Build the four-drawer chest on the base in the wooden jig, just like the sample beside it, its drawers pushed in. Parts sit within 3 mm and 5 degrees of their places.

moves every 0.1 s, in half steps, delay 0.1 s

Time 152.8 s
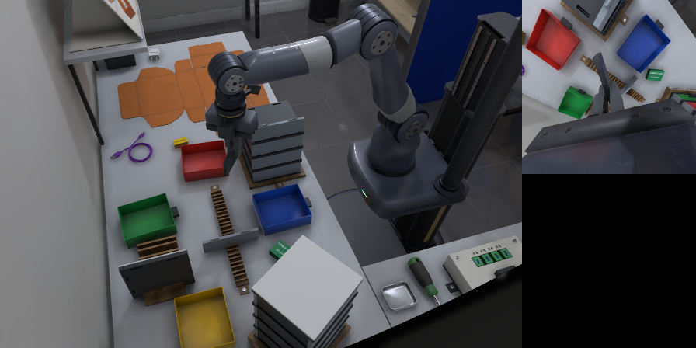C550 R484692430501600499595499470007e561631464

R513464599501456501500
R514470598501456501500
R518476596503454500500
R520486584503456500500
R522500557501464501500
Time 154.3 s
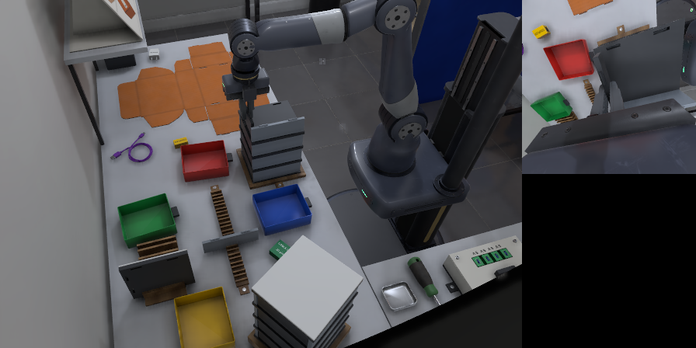C550 R491695464500600500596500529007e573624477

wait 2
R501502499
R503504494
R501506496
R501508499
R501510501
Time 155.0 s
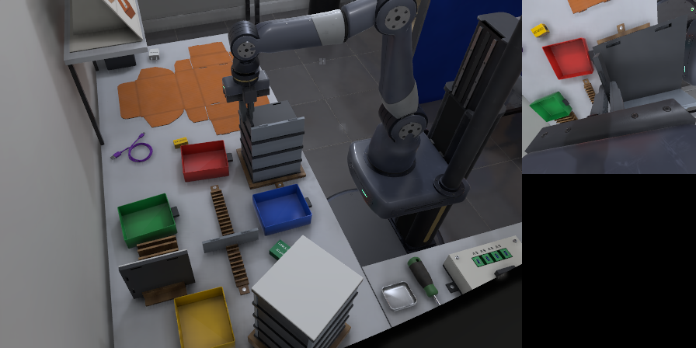C550 R491696463500600500596500529007e573624476

R501508501
hold
hold
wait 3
R501502501501498501510
R501502501501498501509
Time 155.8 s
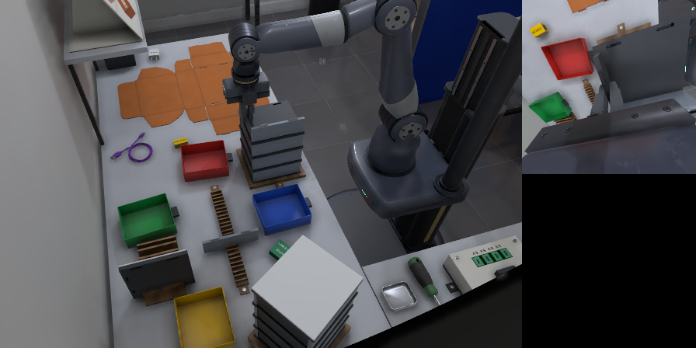C550 R491697463500600500596500529008e573624476

R501500501500500500500
hold
R500486500
R500462500
R501450499500502500500
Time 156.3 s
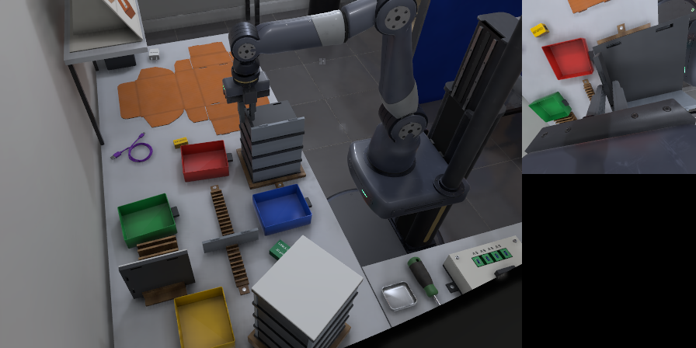C550 R491696463500600500596500529016e573624476

R500452494500506500500
R495462480500516500500
R488470459500528500500
R485484436499542499500
R483504416499554499500
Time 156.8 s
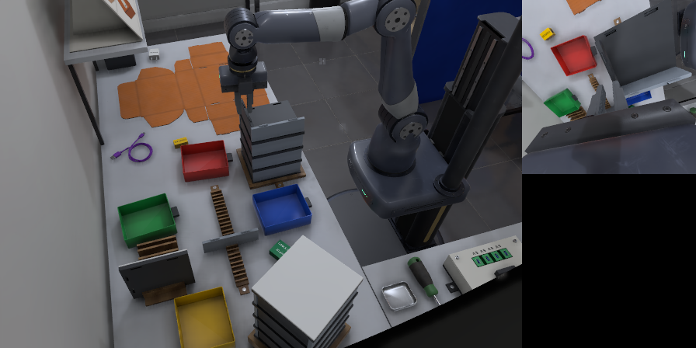C550 R489685457500600501599500514016e572624475

R480524405500558500500
R482538404499558501500
R483548408499556501500
R486554411499556499500
R487556415499554499500
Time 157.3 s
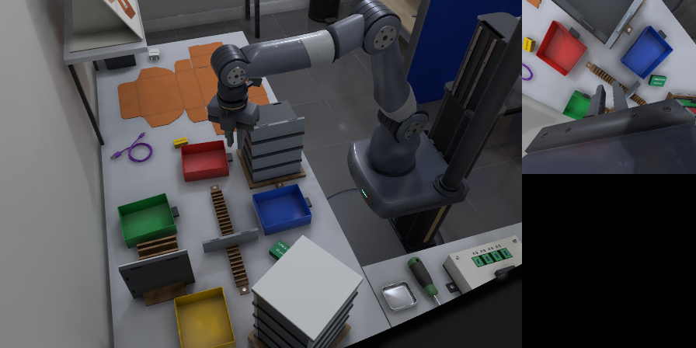C550 R484694432500600501592500462016e563630465

R490558421499550501500
R490562421499550501500
R493564424497550500500
R493566426497552500500
R494570428500552500500
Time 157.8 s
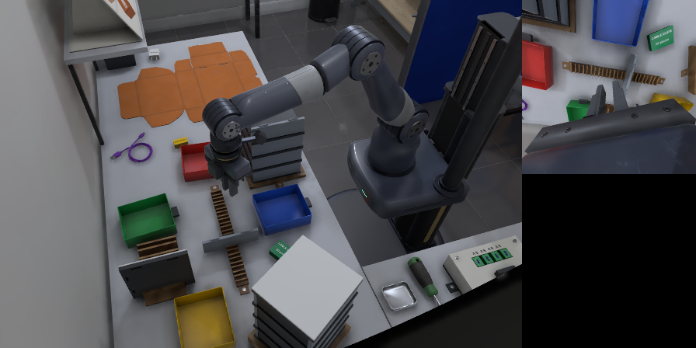C550 R481711410501600500564500424016e553638453

R498568435500550500500
R502560448499546501500
R503550463499534501500
R502540484500518500500
R501528496
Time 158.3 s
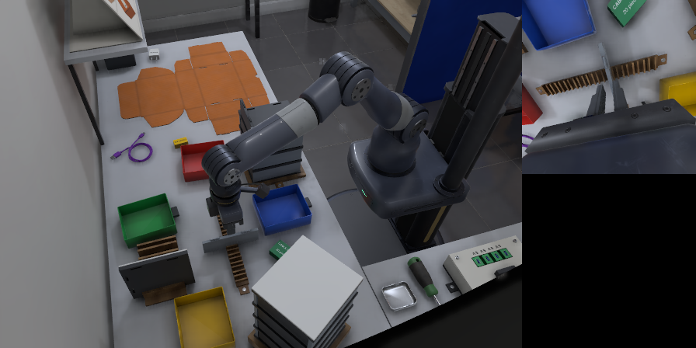C550 R481728395501600501531500405016e547648443

R501516501
R501506501499500501500
hold
hold
hold
hold
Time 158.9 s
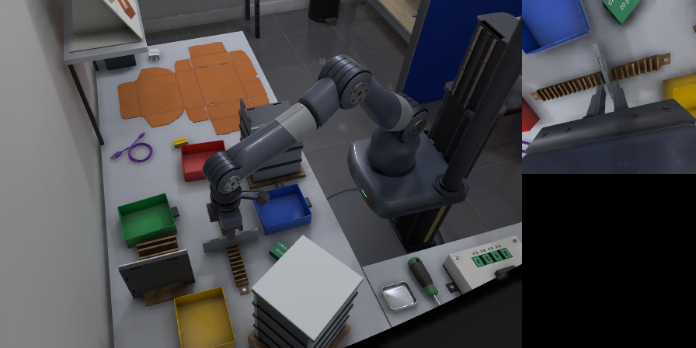C550 R481731395500600500529500404016e547650442

hold
R501498504
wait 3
R501514501
R501530501
R503536503
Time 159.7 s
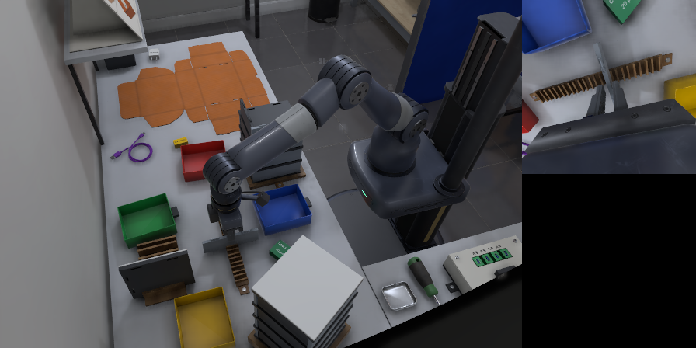C550 R481733395500600500529500404016e546650442

R503530503499500499500
R501518501
R500510503500500500500
hold
hold
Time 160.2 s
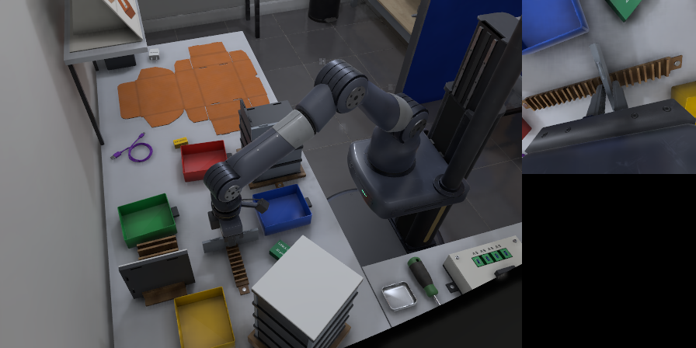C550 R481740395501600500529500404016e545652441

R501498501500500500484
hold
hold
hold
R501494501
R501474501
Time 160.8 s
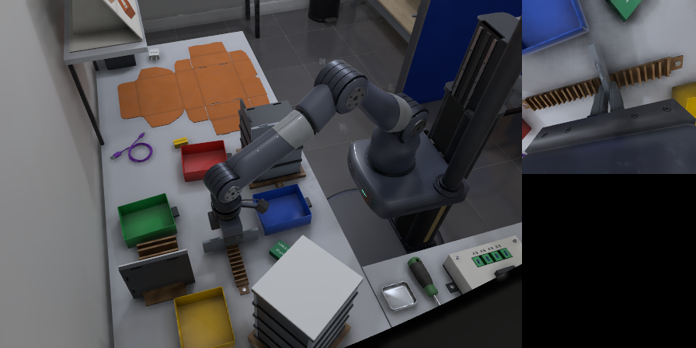C550 R481740395501600500529500404007e545652441

R503450506
R505438517
R507434533
R512426547497502500500
R515418555
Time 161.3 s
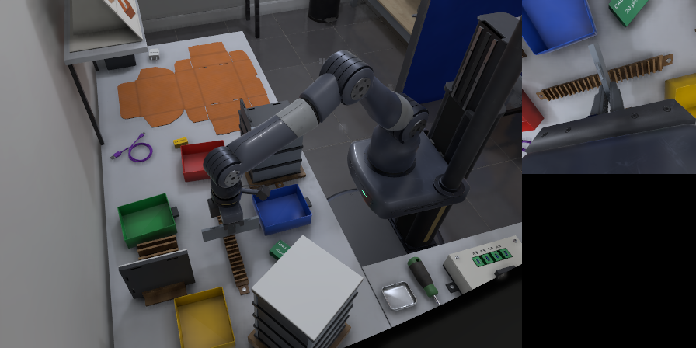C550 R481728398501600500529500404007e548647444

R516414562
R517414564499500499500
R519418565
R522420568
R523424570
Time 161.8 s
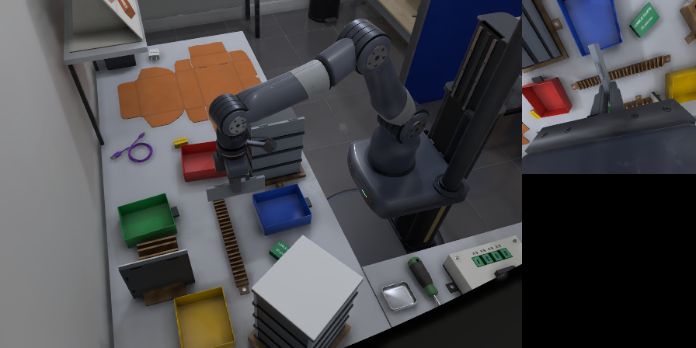C550 R486706414501600498528498404007e558635456

R521424574
R521430574
R523432578
R524438582500500500500
R524444588
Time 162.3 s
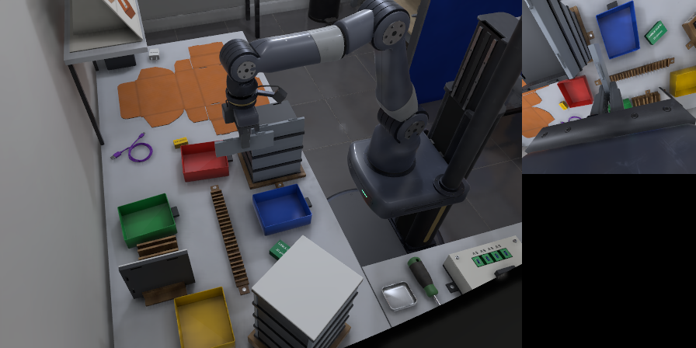C550 R491687433501600498528497404007e568627467

R524454591
R525460595
R524474599
R522490601503500500500
R520508601
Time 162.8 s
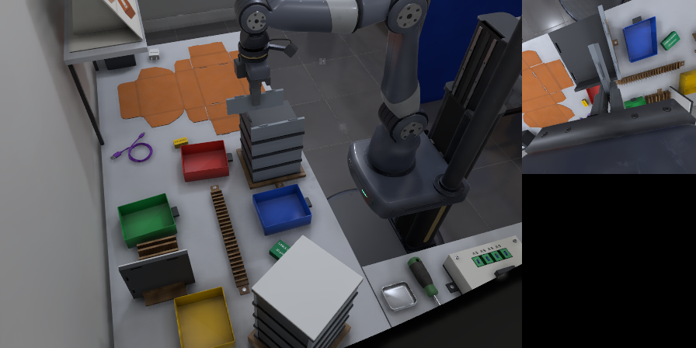C550 R498675458501600497528497404007e579622476

R518524596503498500500
R516536585503498500500
R512544569
R506552544503500500500
R503554520
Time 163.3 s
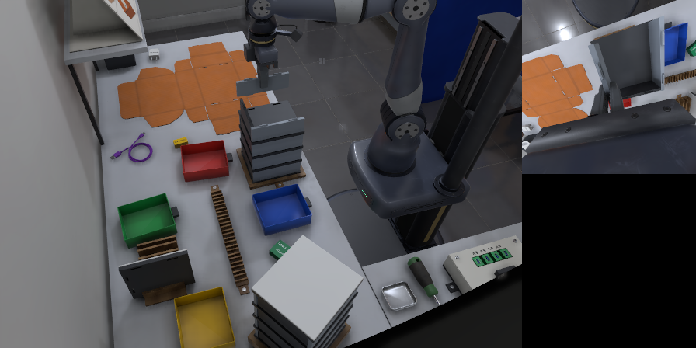C550 R502682482501600499529498404007e585621481

R500548506
R500536503
R501526501
R501516499
R501508499
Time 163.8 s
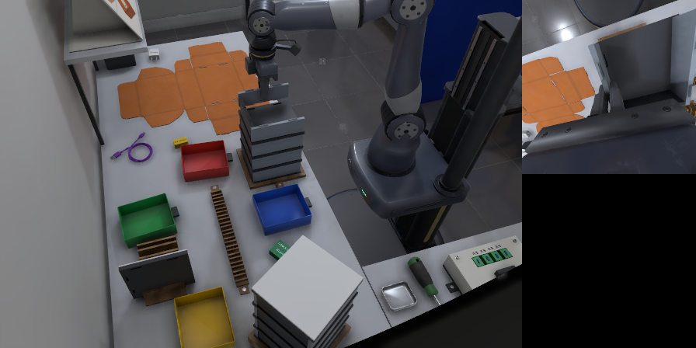C550 R502694484501600500529499404007e584621482

R500502500
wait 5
R500500500
hold
R501500499
hold
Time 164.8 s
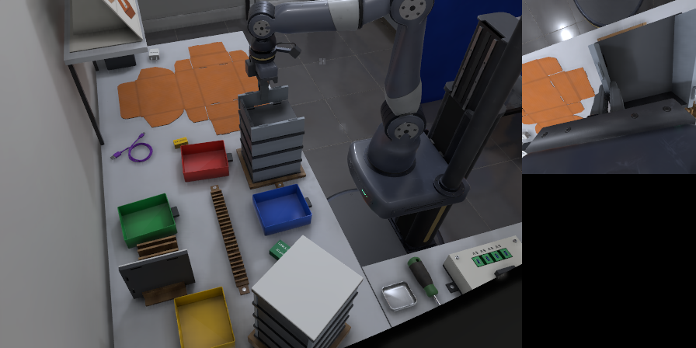C550 R502695484501600500529499404007e584621482

hold
R501502499
R501504496501500501500
R503506497
R503508500
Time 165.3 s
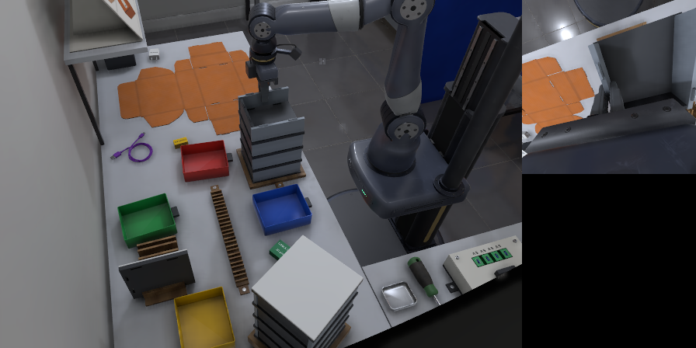C550 R502696483501600500529500404007e584621481

R501508501
R500508500
hold
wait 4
R500504500499500501510
R500504500499500501509
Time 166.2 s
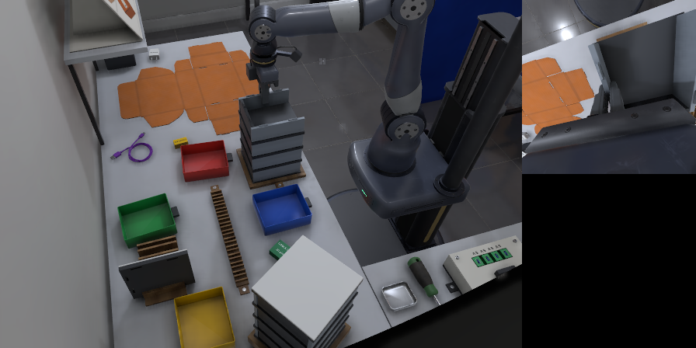C550 R502697483501600500529500404007e584621481

hold
hold
R501486501
R501462501
R499448499500500500514
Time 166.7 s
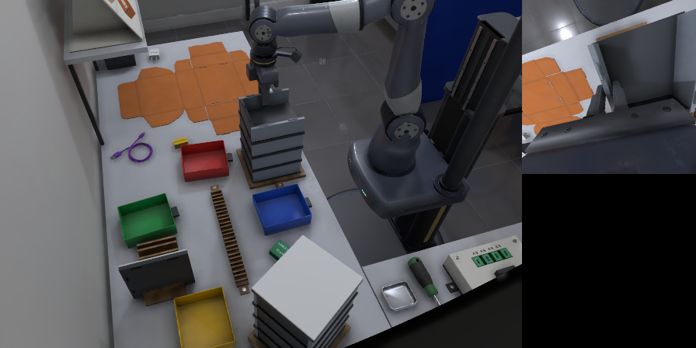C550 R502697483501600500529500404016e584621481

R496454493500500503500
R488462476498500507500
R478466452497500511500
R470472426497500514500
R466486408497500517500
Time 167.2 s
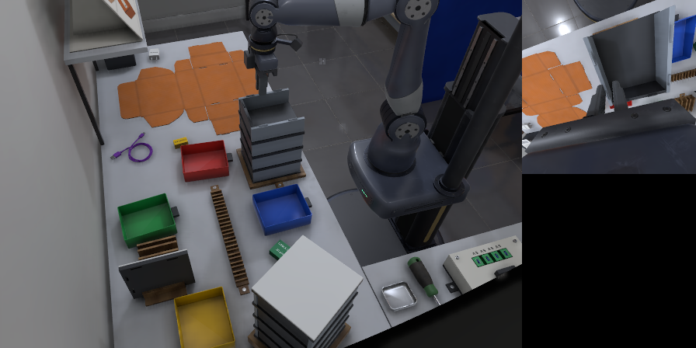C550 R500685478495600499529500404018e586621480

R463498399497500517500
R465508398496500515500
R466514399494500514500
R469518402496500513500
R469524402496500513500
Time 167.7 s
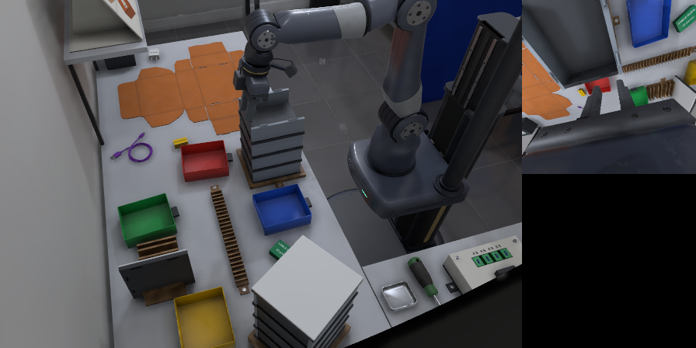C550 R490685452482598496529502404030e582622476

R472526405496500513500
R472526405496500513500
R472528405496498513500
R470532403494498511500
R472532408494500511500
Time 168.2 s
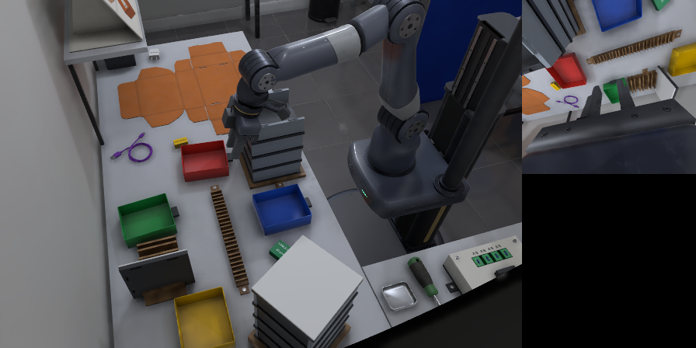C550 R482692425471595493529502404030e574625467

R473534409496500513500
R472534408496500513500
R472536408496500513500
R472538410496500513500
R472540410494498514500
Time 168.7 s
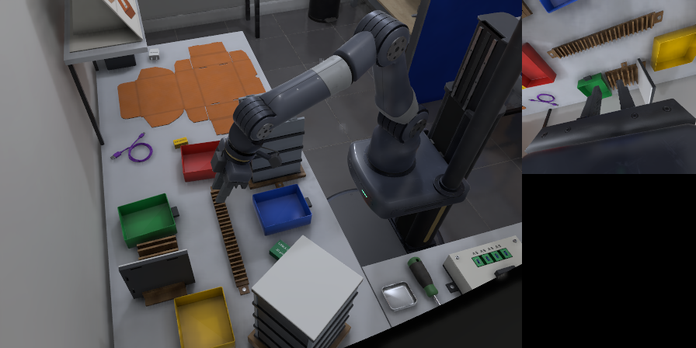C550 R474702400461591490528502404030e564632454

R470540412493498515500
R473540418493500515500
R474540425493500515500
R478534446494500514500
R482528470
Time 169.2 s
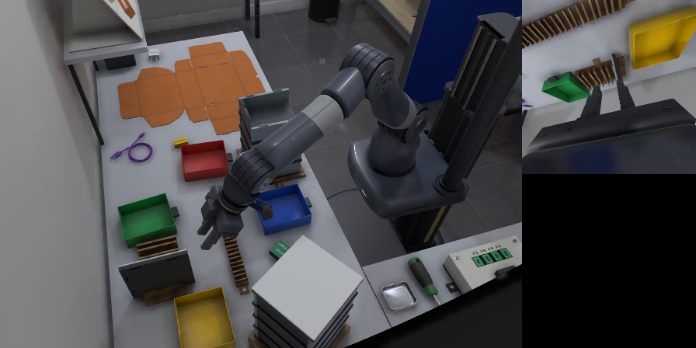C550 R466713376449585485529501404030e557643440

R485520487499500504500
R492512497
R497504500
hold
hold
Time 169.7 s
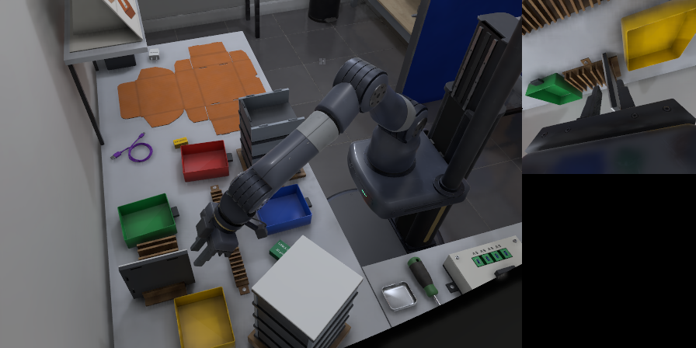C550 R463719371446583484529501404030e554647436

hold
hold
hold
R501496504
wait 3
R493510501
R483524497499500501500
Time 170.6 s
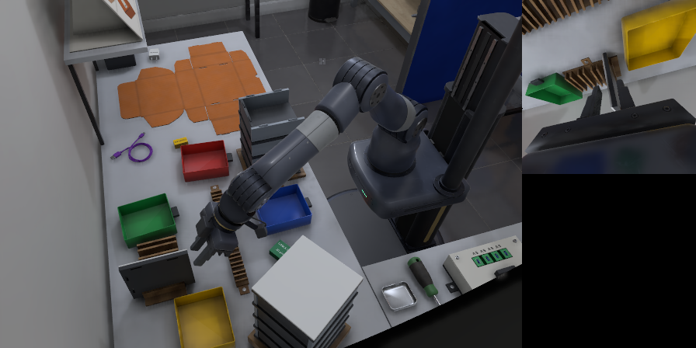C550 R463719371446582484529501404030e554647436

R476536495
R473540495
R477532497
R484522498
R490510498
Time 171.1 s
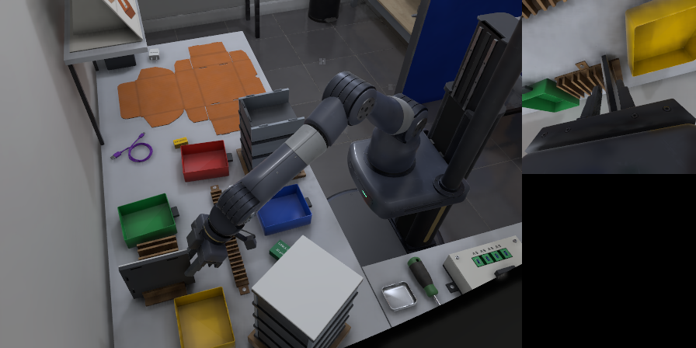C550 R456728369445582484528500404030e549654433

R494508500500500500470
hold
hold
hold
hold
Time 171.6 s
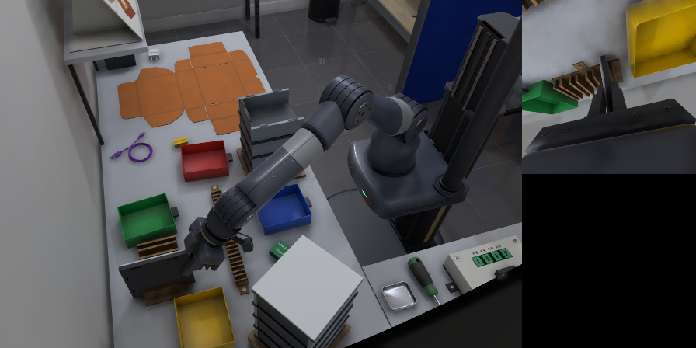C550 R455730369445582484529500404013e547656432

hold
R501494504
R503478503
R501458504
R504448507501500501500
R508446514507500504500
R521440536518500507500
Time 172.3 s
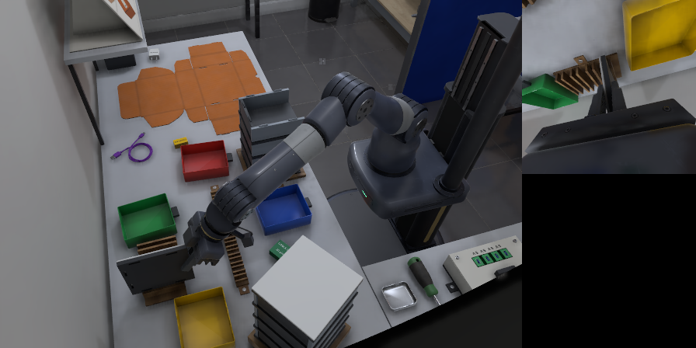C550 R456723369446583484529500404012e548654434

R537434553528498512500
R548430570535498513500
R553428577538498513500
R552432580538500513500
R554432581538500513500
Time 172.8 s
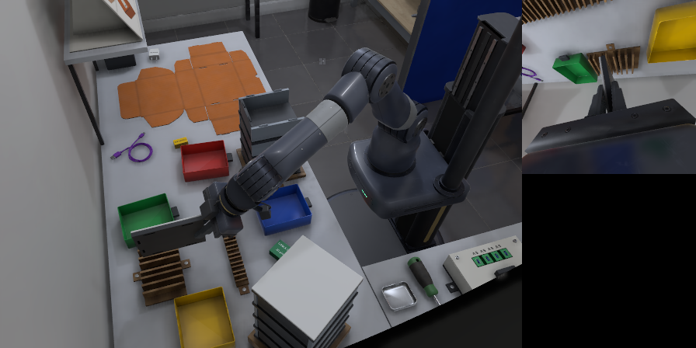C550 R465706384438579504529527408012e560641439

R554438579537500512500
R554442581534500512500
R552446583534500512500
R554448584534500512500
R554452584534502512500
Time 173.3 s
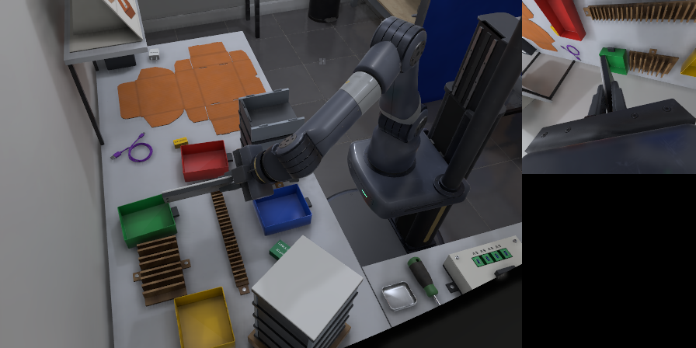C550 R479690405430565528524559423012e574629450

R555454586534502512500
R555458586535502510500
R555462589535502510500
R555468589534502512500
R554474590532502510500
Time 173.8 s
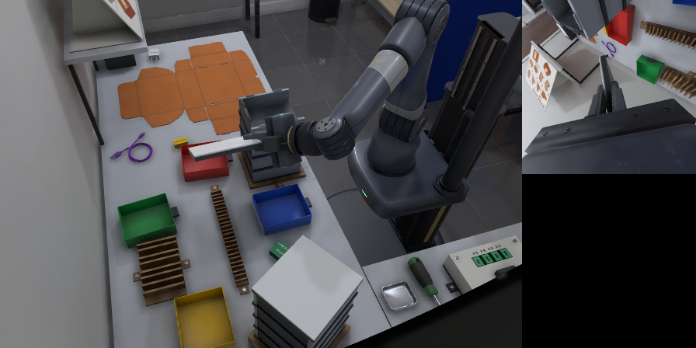C550 R494679428424546546516582445012e587622462

R555480591532502510500
R555486591532502510500
R552494591534502509500
R551502593532502508500
R549514591531504509500
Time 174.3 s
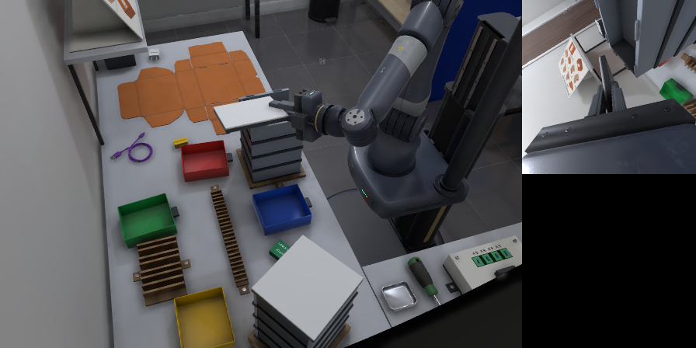C550 R508674451421522557507596473012e599619476

R545524587528504509500
R536530577525502506500
R529534564521502505500
R518532538511502503500
R508528517504502501500
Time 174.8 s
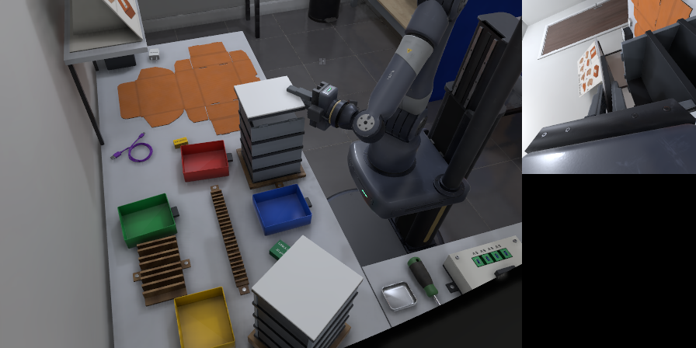C550 R519680473421502562500600498012e603619482

R501522507
R501516504
R500510503
hold
hold
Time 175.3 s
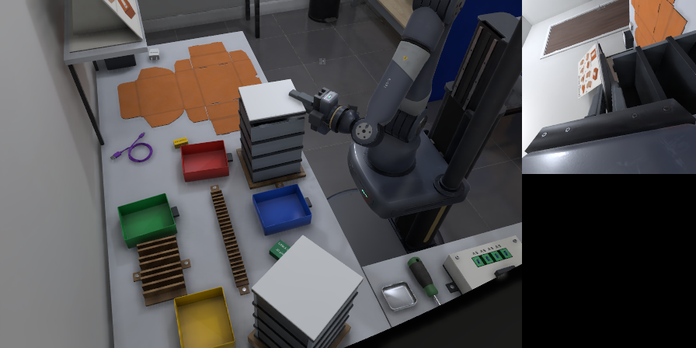C550 R520686475422500562500600500012e600619478

hold
R501498501501500501500
hold
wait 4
R499502499
hold
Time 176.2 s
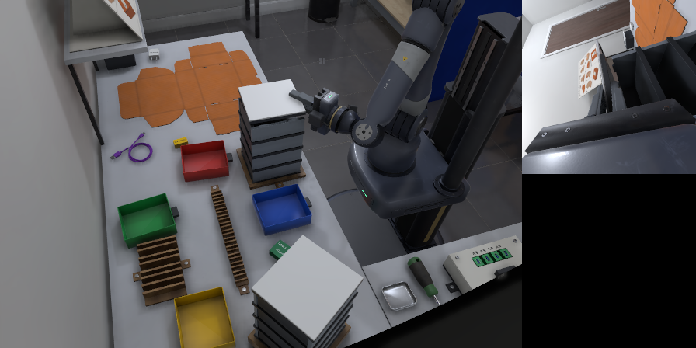C550 R520686475422499562500600501012e600619477

hold
R499498501499500501500
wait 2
R500502497500494500500
R497504494500490500500
R499504496
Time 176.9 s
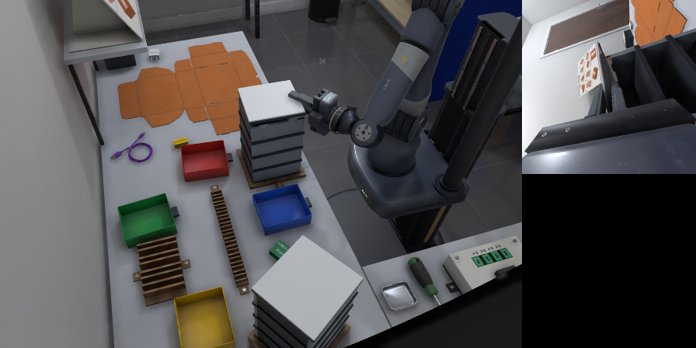C550 R520687475421500561500600500012e599619477

R500504500500498503500
R499506501
R499506501
R500506500
R501506501
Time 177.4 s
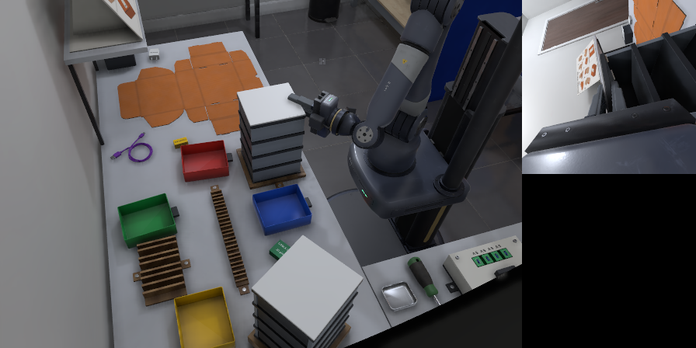C550 R519688474419499559499600500012e598619476

R500504503500500500500
hold
hold
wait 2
R500502500500500500517
hold
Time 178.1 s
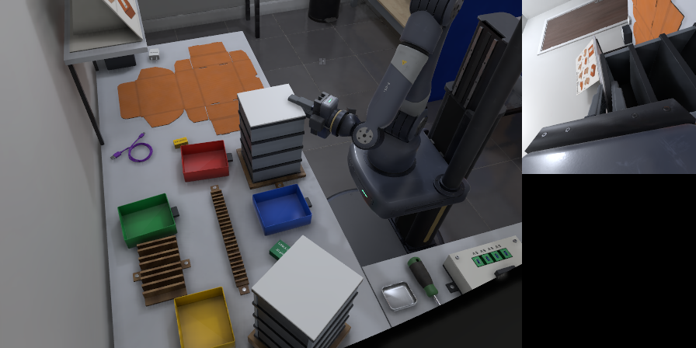C550 R519689474419499558499600500012e598619475

hold
hold
hold
R500500503
R510500499
R528500492
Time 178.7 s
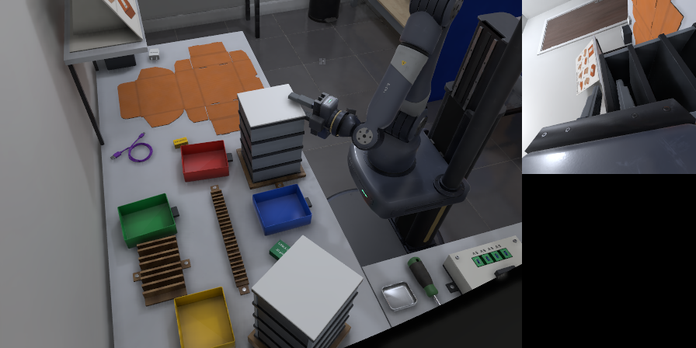C550 R520689474419499558499600500029e597619475

R543498487
R547498485
R536500491
hold
hold
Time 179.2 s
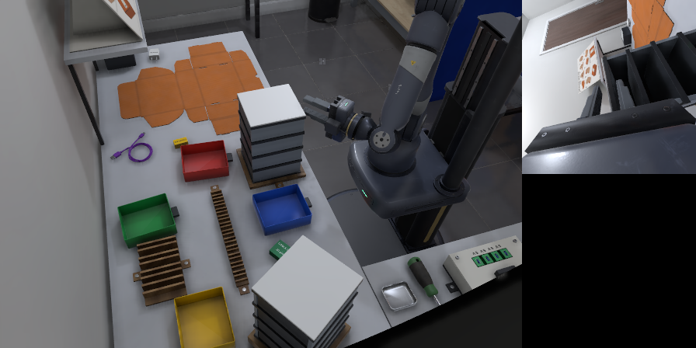C550 R529689471419499558499600500029e600619477

hold
hold
R500496500
R500482500e500484500
R500466503e500466500
R500452503e503456506
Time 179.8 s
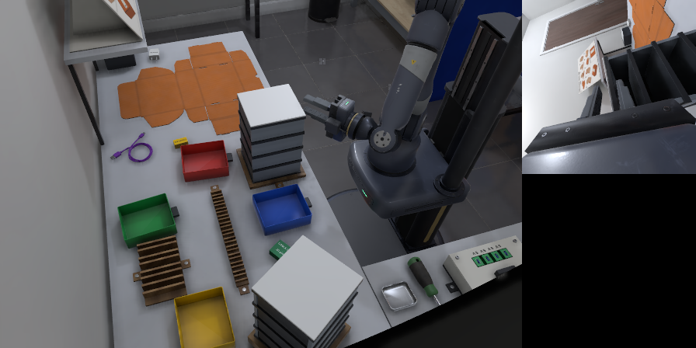C550 R529688471419499558499600500029e600618477

R499448501e507456513
R500452500e503458506
R500458500e500458500
R500466500e496460493
R500478503e490464484
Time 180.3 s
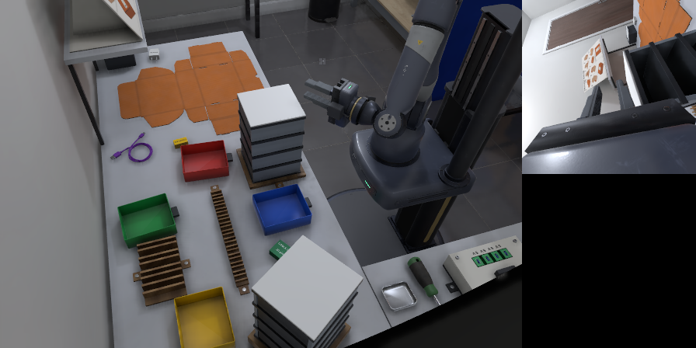C550 R529675471419499558499600500029e601607479

hold
R499500501
hold
hold
hold
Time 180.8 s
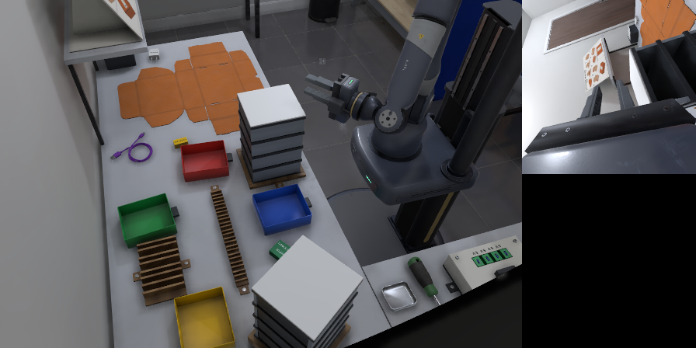C550 R529672471419499558499600500029e600602477

B502503500
B509511500
B515519500
B515520500
B508512500
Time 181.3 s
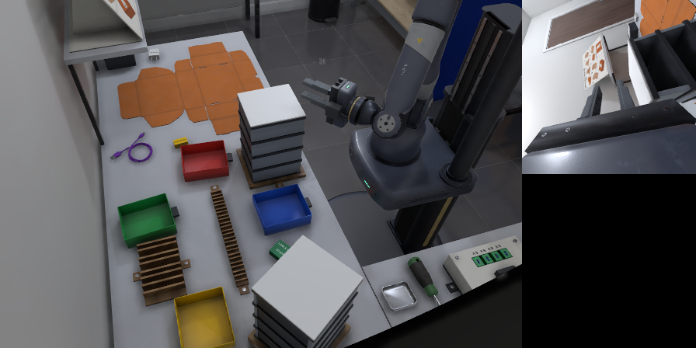C550 R526672465419499558499600500029e598602472

hold
hold
hold
hold
hold
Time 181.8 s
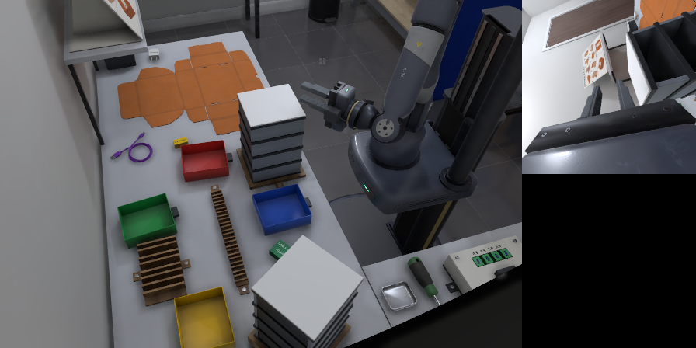C550 R526672463419499558499600500029e597602469

hold
R482504484489508503506
R464508465477516505500
R446516450467526509500
R437520444460532511500
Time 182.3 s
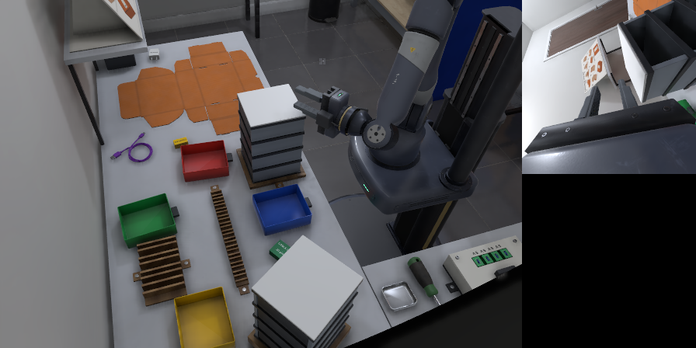C550 R521673458424504565496599489035e593603464

R432526444457534511500
R432530447457532511500
R430536451457532511500
R429540452456534512500
R427542456456534512500
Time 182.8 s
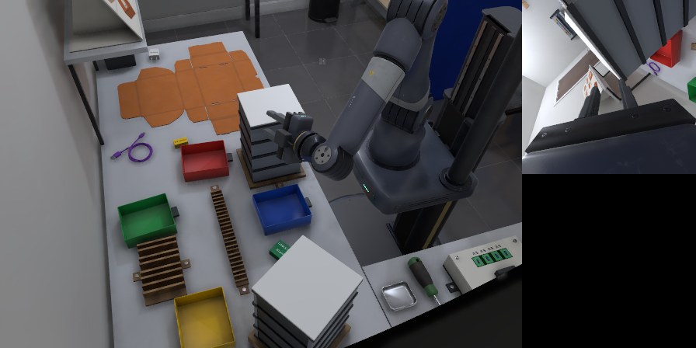C550 R502682443446526580477587456035e576609445

R429544458456534512500
R426548461456534512500
R427550462459532512500
R427554465457534511500
R427556468456534512500
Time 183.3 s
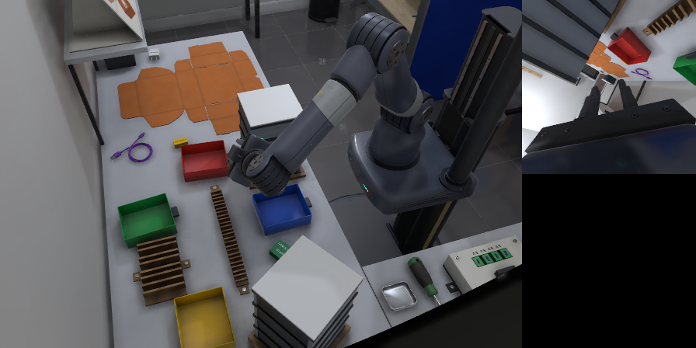C550 R482695431469554578451561438035e558621435

R427556471457534513500
R426558469457534513500
R427560471457534511500
R427562473457534511500
R425564475456534512500
